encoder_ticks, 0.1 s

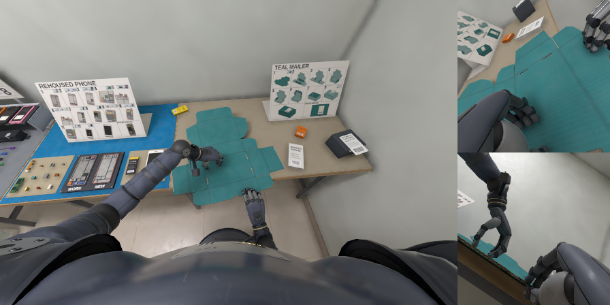R joints -31 1 -16 83 -5 49 -4, 340 -66 829, 87 25 -42, 40 12 91, 1, tips 15 38 124, 21 53 125, 4 54 124, -12 53 121, -28 52 109. L joints 20 28 -41 95 51 -59 -30, 468 84 839, 1 0 -100, -44 90 0, 38, tips 16 -19 124, 21 -71 125, 4 -73 125, -12 -73 122, -28 -75 109. Torso joints 811. Base. Head 1 57. Camera 116 1 1509, 54 1 -84, 2 -100 0
1692,2058,1866,2990,1995,2611,2004,1,15,38,124,21,53,125,4,54,124,-12,53,121,-28,52,109,2274,2365,1582,3130,2629,1374,1708,38,16,-19,124,21,-71,125,4,-73,125,-12,-73,122,-28,-75,109,811,0,0,2048,2060,2700

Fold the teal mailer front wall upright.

1658,2054,1870,3100,1995,2469,2000,4,15,37,124,21,55,125,4,56,124,-12,55,121,-28,54,109,2268,2360,1578,3103,2634,1392,1687,34,14,-24,124,21,-75,126,4,-73,125,-12,-73,122,-27,-75,110,810,0,0,2048,2058,2699
